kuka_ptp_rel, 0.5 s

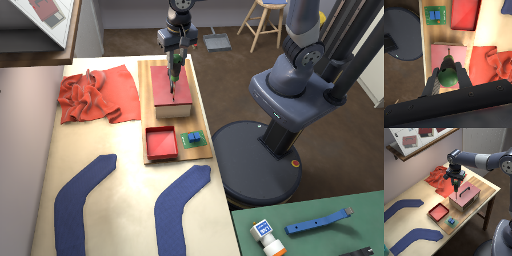R joints 20 27 80 0 72 -106, 488 -154 282, 1 -1 -100, 100 -6 1, 32. Torso joints 501. Base. Camera 857 418 843, -38 -47 -80, -83 55 8

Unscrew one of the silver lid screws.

PTP_REL {A1 -0.33, A2 -0.22, A3 -0.77, A4 0.14, A5 0.74, A6 42.47}
GRIP(0.7)
